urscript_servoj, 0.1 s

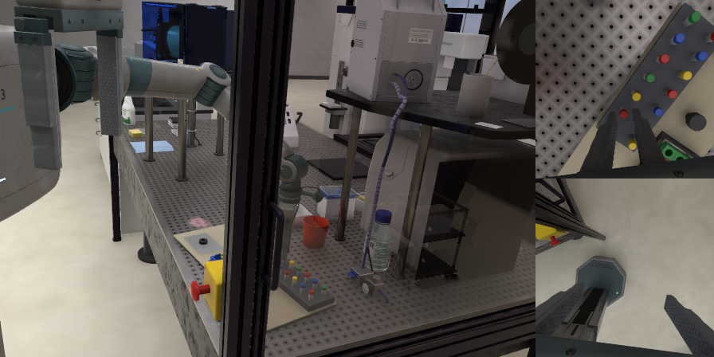R joints 126 50 -81 131 -48 101 -93, 358 -219 1446, 0 0 -100, 0 -100 0, 128. L joints 80 63 -116 85 88 -55 20, 551 526 931, 0 -1 -100, -7 -100 1, 25. Torso joints 926. Base. Camera 623 -692 1597, -11 93 -34, 99 14 7
servoj([2.1964, 0.8660, -1.4127, 2.2813, -0.8395, 1.7555, -1.6219]) # right
rq_move(0) # right
servoj([1.3877, 1.1015, -2.0182, 1.4868, 1.5350, -0.9534, 0.3421]) # left
rq_move(205) # left
set_torso([0.926])
set_base([0.000, 0.000, 0.0000])

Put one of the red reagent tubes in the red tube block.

servoj([1.3614, 1.0846, -2.0152, 1.4531, 1.5352, -0.9294, 0.3506]) # left
set_base([0.000, 0.000, -0.0001])
